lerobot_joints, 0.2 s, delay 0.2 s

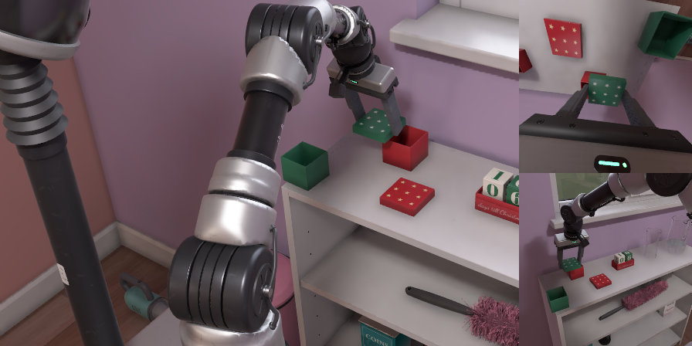R joints -19 52 2 68 -13 41 29, 705 224 106, 36 1 -93, 1 100 2, 77. Torso joints 236. Camera -532 -634 1052, 59 57 -57, 64 -76 -11
{"j1.pos": -19.2, "j2.pos": 51.8, "j3.pos": 2.4, "j4.pos": 67.7, "j5.pos": -12.7, "j6.pos": 41.2, "j7.pos": 29.1, "grip.pos": 60, "t1.pos": 235.9}

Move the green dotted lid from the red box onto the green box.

{"j1.pos": -31.9, "j2.pos": 42.7, "j3.pos": -3.2, "j4.pos": 85.8, "j5.pos": -14.7, "j6.pos": 30.5, "j7.pos": 44.2, "grip.pos": 54, "t1.pos": 235.8}
